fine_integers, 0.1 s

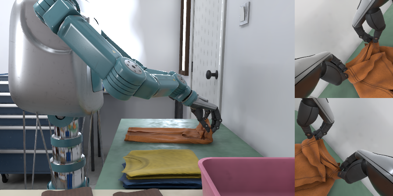R 575 -98 840, 22 -2 -98, 97 10 22, 0, tips 17 41 123, 22 56 125, 5 55 125. L 582 54 841, 22 -3 -98, -94 25 -22, 0, tips 13 -44 122, 21 -56 126, 5 -49 122. Base. Camera 304 -1015 1097, 3 99 -15, 100 -3 1
57537,-9831,84042,19876,21868,1928,15,1741,4060,12298,2237,5606,12539,541,5544,12474,58169,5365,84084,-18145,23576,-2301,0,1320,-4436,12156,2095,-5626,12558,484,-4897,12229,0,0,0

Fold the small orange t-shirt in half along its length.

56158,-9685,84595,19555,21298,2557,0,2036,7352,10599,1912,3281,11391,514,4443,11920,56789,5458,84667,-17774,23101,-2905,0,1981,-7192,10643,1952,-3008,11238,500,-4308,11907,1,-1,-3
